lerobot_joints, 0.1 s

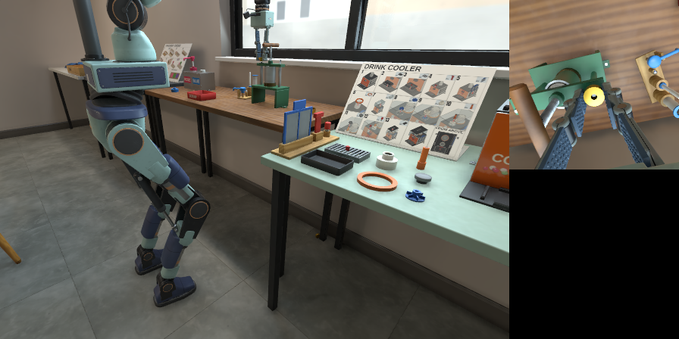R joints 21 48 49 75 -36 72 -162, 614 66 1003, 0 0 -100, -18 98 0, 27. Torso joints 363. Base. Camera -201 -1029 1036, 53 74 -42, 82 -58 0
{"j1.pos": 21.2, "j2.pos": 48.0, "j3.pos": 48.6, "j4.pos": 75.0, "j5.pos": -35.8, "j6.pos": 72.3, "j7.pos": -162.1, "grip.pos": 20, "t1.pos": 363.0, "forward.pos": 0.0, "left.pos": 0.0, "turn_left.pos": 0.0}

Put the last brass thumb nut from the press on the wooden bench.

{"j1.pos": 21.3, "j2.pos": 48.0, "j3.pos": 48.6, "j4.pos": 75.0, "j5.pos": -35.8, "j6.pos": 72.3, "j7.pos": -162.5, "grip.pos": 0, "t1.pos": 363.0, "forward.pos": 0.0, "left.pos": 0.0, "turn_left.pos": 0.0}
